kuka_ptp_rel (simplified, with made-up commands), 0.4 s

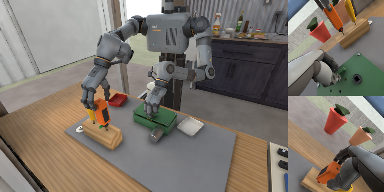R joints 79 20 -60 51 44 -73 58, 783 -47 229, -1 -1 -100, 98 -18 -1, 56, tips 17 10 124, 27 82 125, 6 83 125, -13 41 63. L joints 25 20 -30 102 12 -79 31, 614 101 94, 0 0 -100, -99 16 0, 6, tips 17 -37 123, 25 -60 124, 6 -59 125, -14 -42 56. Torso joints 668. Camera 1143 325 548, -76 -38 -53, -42 91 -4

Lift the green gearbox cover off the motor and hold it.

R: PTP_REL {A1 2.57, A2 0.15, A3 1.68, A4 -0.68, A5 1.14, A6 -2.39, A7 -1.73}
R: GRIP(55.1)
R: SET_thumb({thumb_x -0.1, thumb_y 1.6, thumb_z 0.0})
R: SET_ring({ring_x 0.0, ring_y -0.2, ring_z 1.5})
L: PTP_REL {A1 0.94, A2 -0.04, A3 0.57, A4 0.71, A5 0.59, A6 -1.67, A7 -0.16}
L: GRIP(0.0)
